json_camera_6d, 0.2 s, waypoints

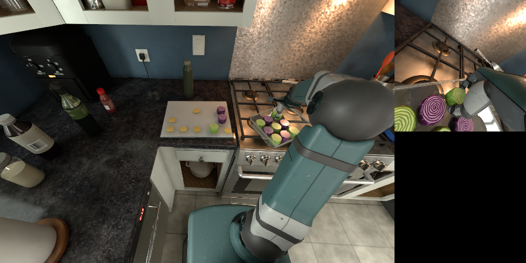R 421 -92 770, 0 64 77, 45 -68 57, 24, tips 14 20 124, 15 73 125, 6 44 65. Base. Head 0 50. Camera 1539, 0 -64 -77
{"arm": {"position": [0.421, -0.092, 0.770], "rotation": [-0.891, -0.350, 0.291, 0.455, -0.681, 0.574], "gripper": 0.024, "thumb": [0.014, 0.020, 0.124], "index": [0.015, 0.073, 0.125], "middle": [0.006, 0.044, 0.065]}, "base": [0.000, 0.000, 0.000], "head": [0.002, 0.873]}

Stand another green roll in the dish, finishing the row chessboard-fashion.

{"arm": {"position": [0.421, -0.084, 0.781], "rotation": [-0.891, -0.350, 0.288, 0.453, -0.683, 0.573], "gripper": 0.009, "thumb": [0.015, 0.025, 0.123], "index": [0.016, 0.066, 0.124], "middle": [0.006, 0.044, 0.065]}, "base": [0.000, 0.000, 0.000], "head": [0.002, 0.873]}
